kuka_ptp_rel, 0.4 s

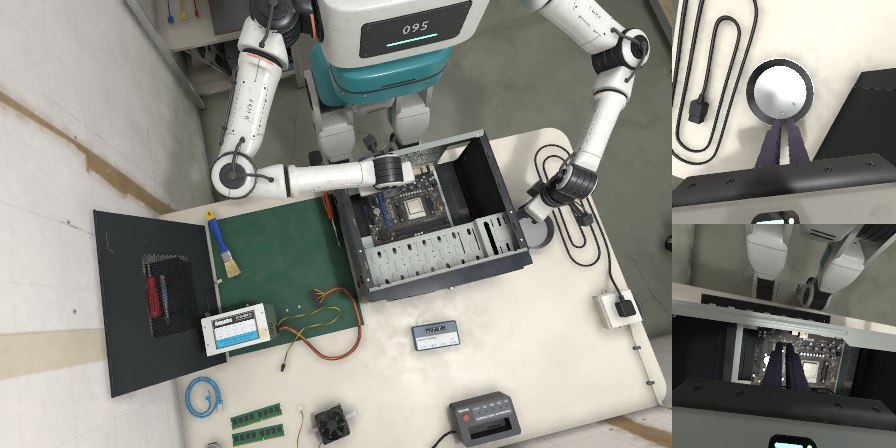R joints 74 32 -95 115 -98 78 -98, 315 -65 799, -17 12 -98, -1 99 12, 7. L joints 53 51 -69 92 -113 82 69, 466 300 743, 0 0 -100, 51 -86 0, 12. Torso joints 346. Base. Camera 609 -259 1802, -22 5 -97, 24 97 -1

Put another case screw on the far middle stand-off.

R: PTP_REL {A1 -0.60, A2 -0.14, A3 -0.45, A4 -0.02, A5 -0.82, A6 -0.46, A7 0.24}
R: GRIP(5.2)
L: PTP_REL {A1 0.02, A2 -0.42, A3 -0.05, A4 -1.10, A5 -0.06, A6 -0.29, A7 -0.64}
